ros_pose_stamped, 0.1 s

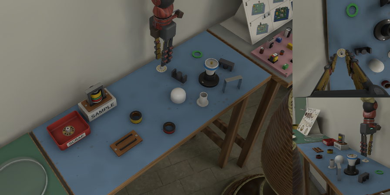R 658 108 60, 1 0 -100, -100 1 -1, 30. Camera 2 758 927, 49 -41 -77, -68 -74 -3
pose: {position: {x: 0.6577, y: 0.1077, z: 0.0597}, orientation: {x: -0.704, y: 0.710, z: -0.003, w: 0.003}}
gripper: {position: 0.0304}

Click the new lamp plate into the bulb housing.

pose: {position: {x: 0.6558, y: 0.1073, z: 0.0490}, orientation: {x: -0.704, y: 0.710, z: -0.003, w: 0.003}}
gripper: {position: 0.0254}
